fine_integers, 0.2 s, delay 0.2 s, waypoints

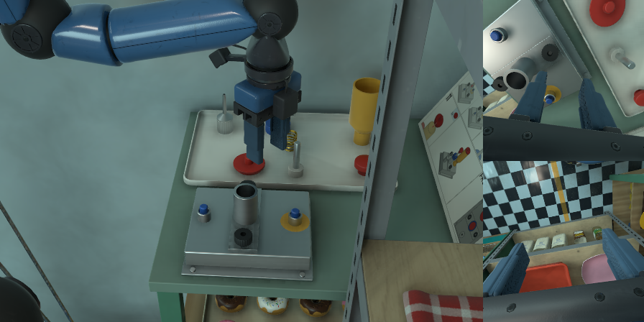R 341 -310 161, 0 0 -100, 0 100 0, 94. L 488 229 133, 0 0 -100, 67 75 0, 42. Base. Camera 518 -504 682, -7 78 -62, 100 9 -1
34094,-31039,16141,4,31413,9,9400,48834,22873,13303,-11186,-29342,12,4220,0,0,0

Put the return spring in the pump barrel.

34077,-31022,16171,3,31413,2,9400,49963,27959,12220,1786,-31328,-65,4220,2,5,4
